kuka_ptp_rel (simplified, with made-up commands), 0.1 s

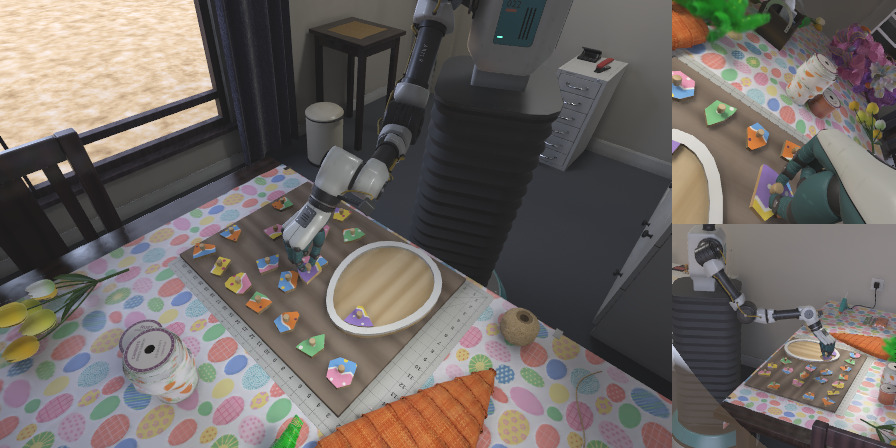R joints 31 5 69 -13 -66 30, 601 -326 95, 0 0 -100, 87 -50 0, 1, tips 15 36 125, 16 59 126, 6 44 70, -10 41 62, -22 39 56. Torso joints 395. Base. Camera 1112 -89 723, -70 -24 -67, -32 95 0

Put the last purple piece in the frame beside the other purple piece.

PTP_REL {A1 1.33, A2 -2.64, A3 -2.74, A4 -3.32, A5 0.67, A6 2.21}
GRIP(0.0)
